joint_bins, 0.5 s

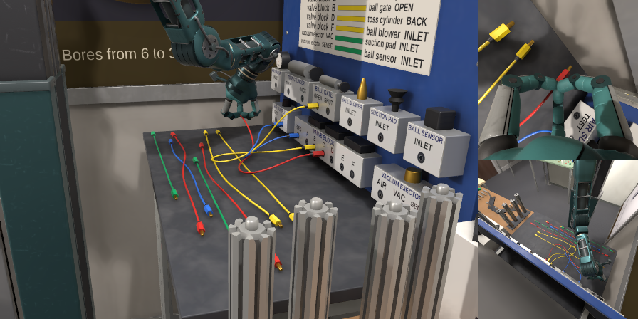R joints -36 24 69 32 -109 14, 394 357 57, 11 52 -85, 93 24 27, 2, tips 0 -11 136, 6 3 134, -8 5 136. Torso joints 752. Base. Camera 55 -895 375, 25 91 -34, 97 -26 1

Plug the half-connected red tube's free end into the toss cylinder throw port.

133 96 193 140 142 196 0 128 130 127 125 126 125 131 127 125 128 128 128 128
